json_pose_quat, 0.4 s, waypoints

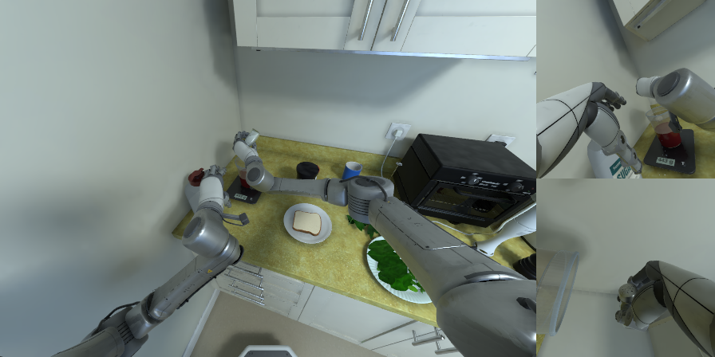R 827 84 258, 97 -24 -9, 25 87 43, 20, tips 15 30 134, 25 60 135, 6 71 135, -11 71 131. L 576 145 227, 71 -6 -71, -69 -28 -67, 104, tips 9 10 133, 25 -112 135, 6 -113 135, -11 -113 131. Base. Head 0 41. Camera 141 1 653, 75 0 -66, 0 -100 0
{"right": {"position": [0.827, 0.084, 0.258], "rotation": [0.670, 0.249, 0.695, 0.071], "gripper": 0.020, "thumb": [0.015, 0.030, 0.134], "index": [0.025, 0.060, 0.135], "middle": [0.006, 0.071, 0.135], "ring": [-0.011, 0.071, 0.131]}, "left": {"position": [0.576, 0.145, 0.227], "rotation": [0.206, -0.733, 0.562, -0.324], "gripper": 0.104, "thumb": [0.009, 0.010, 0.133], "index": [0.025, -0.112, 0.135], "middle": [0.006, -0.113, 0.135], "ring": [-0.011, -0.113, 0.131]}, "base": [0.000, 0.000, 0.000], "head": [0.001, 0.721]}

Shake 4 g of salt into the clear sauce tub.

{"right": {"position": [0.842, 0.094, 0.250], "rotation": [0.745, 0.127, 0.654, 0.010], "gripper": 0.005, "thumb": [0.007, 0.058, 0.124], "index": [0.023, 0.052, 0.132], "middle": [0.006, 0.057, 0.129], "ring": [-0.011, 0.064, 0.129]}, "left": {"position": [0.576, 0.144, 0.227], "rotation": [0.207, -0.734, 0.561, -0.323]}, "base": [0.001, 0.001, 0.000]}
